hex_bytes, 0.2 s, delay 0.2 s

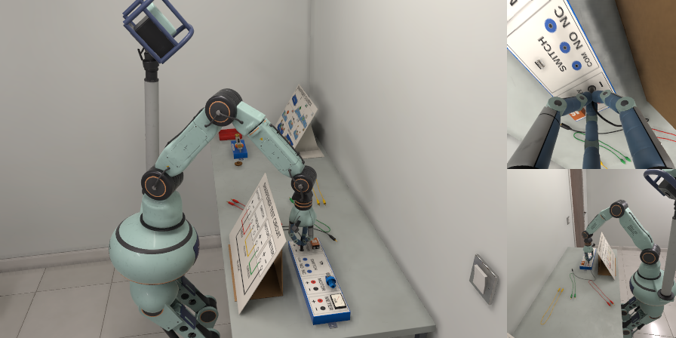R 130 980 1294, -1 100 2, -61 -3 79, 0, tips 0 -6 146, 8 4 147, -7 5 147. Base. Camera 1054, -2 47 88, 100 4 0

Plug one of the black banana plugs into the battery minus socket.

7FF8057DF800800800FFB800800800800800800800800800800800800
